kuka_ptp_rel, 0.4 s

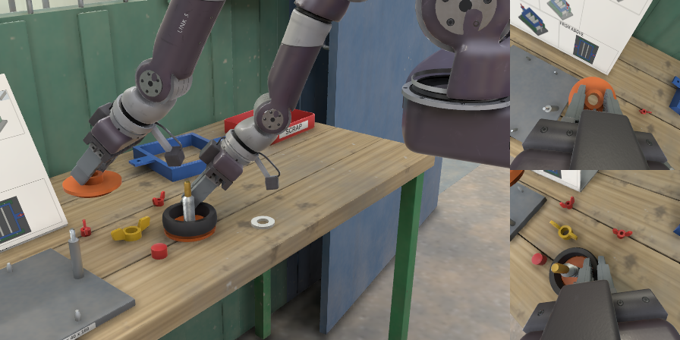R joints -31 53 57 48 1 -21 -1, 536 95 841, 59 35 -73, 51 -86 0, 13. L joints 8 30 61 60 -3 -14 2, 610 263 949, 68 8 -73, 12 -99 0, 35. Torso joints 810. Base. Camera -71 905 1312, 46 -80 -38, -87 -50 -1

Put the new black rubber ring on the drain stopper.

R: PTP_REL {A1 -0.01, A2 1.08, A3 -0.39, A4 -0.62, A5 0.19, A6 0.11, A7 -0.22}
R: GRIP(26.4)
L: GRIP(25.1)
